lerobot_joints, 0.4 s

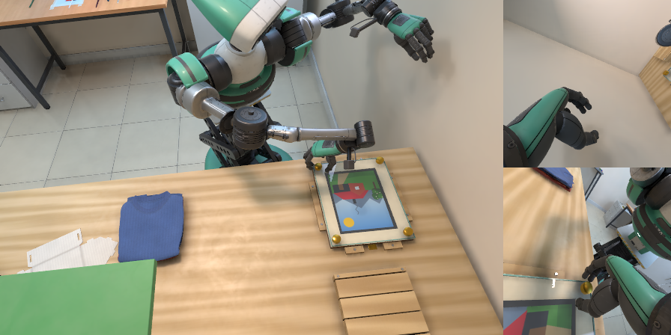R joints 111 -5 -104 56 -61 115 28, 488 29 36, 0 -1 -100, -83 -55 1, 40, tips 14 18 125, 24 72 125, 6 74 125, -10 40 63, -21 38 57. L joints 149 105 -97 135 66 -51 7, 504 367 330, 72 24 -65, -68 42 -60, 43, tips 15 -18 125, 24 -76 125, 6 -76 125, -10 -41 66, -21 -39 60. Torso joints 134. Base. Camera 876 -463 922, -49 29 -82, 58 81 -6
{"right_j1.pos": 111.0, "right_j2.pos": -5.3, "right_j3.pos": -103.9, "right_j4.pos": 55.5, "right_j5.pos": -61.0, "right_j6.pos": 114.7, "right_j7.pos": 28.4, "right_grip.pos": 42, "right_thumb_x.pos": 14.3, "right_thumb_y.pos": 17.8, "right_thumb_z.pos": 124.5, "right_index_x.pos": 23.7, "right_index_y.pos": 71.9, "right_index_z.pos": 125.0, "right_middle_x.pos": 6.4, "right_middle_y.pos": 73.6, "right_middle_z.pos": 125.0, "right_ring_x.pos": -9.5, "right_ring_y.pos": 40.0, "right_ring_z.pos": 63.3, "right_little_x.pos": -21.0, "right_little_y.pos": 38.3, "right_little_z.pos": 57.5, "left_j1.pos": 148.7, "left_j2.pos": 105.4, "left_j3.pos": -96.7, "left_j4.pos": 134.6, "left_j5.pos": 66.5, "left_j6.pos": -51.0, "left_j7.pos": 6.6, "left_grip.pos": 45, "left_thumb_x.pos": 15.1, "left_thumb_y.pos": -17.9, "left_thumb_z.pos": 124.5, "left_index_x.pos": 23.7, "left_index_y.pos": -75.9, "left_index_z.pos": 125.4, "left_middle_x.pos": 6.3, "left_middle_y.pos": -75.7, "left_middle_z.pos": 125.0, "left_ring_x.pos": -10.0, "left_ring_y.pos": -40.6, "left_ring_z.pos": 65.9, "left_little_x.pos": -21.4, "left_little_y.pos": -39.3, "left_little_z.pos": 59.8, "t1.pos": 133.8, "forward.pos": 0.0, "left.pos": 0.0, "turn_left.pos": 0.0}

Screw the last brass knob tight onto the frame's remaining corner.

{"right_j1.pos": 111.3, "right_j2.pos": -5.9, "right_j3.pos": -104.1, "right_j4.pos": 55.7, "right_j5.pos": -61.9, "right_j6.pos": 115.2, "right_j7.pos": 26.0, "right_grip.pos": 38, "right_thumb_x.pos": 15.3, "right_thumb_y.pos": 20.7, "right_thumb_z.pos": 124.5, "right_index_x.pos": 23.9, "right_index_y.pos": 72.4, "right_index_z.pos": 124.8, "right_middle_x.pos": 6.5, "right_middle_y.pos": 72.9, "right_middle_z.pos": 125.0, "right_ring_x.pos": -9.5, "right_ring_y.pos": 40.0, "right_ring_z.pos": 66.6, "right_little_x.pos": -21.4, "right_little_y.pos": 38.9, "right_little_z.pos": 58.4, "left_j1.pos": 148.7, "left_j2.pos": 105.4, "left_j3.pos": -96.7, "left_j4.pos": 134.6, "left_j5.pos": 66.5, "left_j6.pos": -51.0, "left_j7.pos": 6.6, "left_grip.pos": 45, "left_thumb_x.pos": 14.6, "left_thumb_y.pos": -17.3, "left_thumb_z.pos": 125.0, "left_index_x.pos": 23.7, "left_index_y.pos": -75.9, "left_index_z.pos": 125.3, "left_middle_x.pos": 6.4, "left_middle_y.pos": -75.8, "left_middle_z.pos": 125.0, "left_ring_x.pos": -10.0, "left_ring_y.pos": -40.6, "left_ring_z.pos": 66.0, "left_little_x.pos": -21.2, "left_little_y.pos": -39.4, "left_little_z.pos": 59.9, "t1.pos": 133.8, "forward.pos": 0.0, "left.pos": -0.4, "turn_left.pos": -0.1}
